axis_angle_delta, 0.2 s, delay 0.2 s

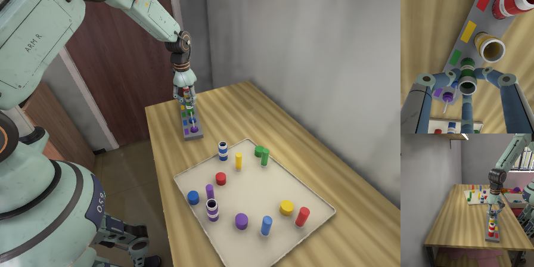R 459 356 84, 0 -1 -100, 98 -18 0, 25, tips 0 -20 146, 18 10 146, -18 10 146. Base. Camera 328 -394 551, 16 74 -66, 95 -30 -11

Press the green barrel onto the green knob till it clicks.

position: 0.0 0.0 -1.5; gripper: 0.9; thumb: 0.0 1.3 -0.5; index: -1.4 -1.0 -0.7; middle: 1.5 -1.0 -0.8
base: 0.0 0.0 0.0
